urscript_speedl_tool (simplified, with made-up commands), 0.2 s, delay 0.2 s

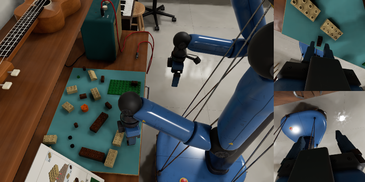R 200 769 761, 0 100 0, 8 0 100, 94. L -15 749 406, 0 100 1, -23 -1 97, 29. Base. Camera 1510, 1 76 65, 100 -1 0

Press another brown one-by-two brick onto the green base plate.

right: speedl(in_tool([0.000, 0.000, 0.000, 0.00, 0.00, 0.00]), a=5)
right: rq_move(0)
left: speedl(in_tool([0.004, 0.004, 0.046, -0.01, 0.04, 0.04]), a=5)
left: rq_move(175)
set_base([0.000, 0.000, 0.00])
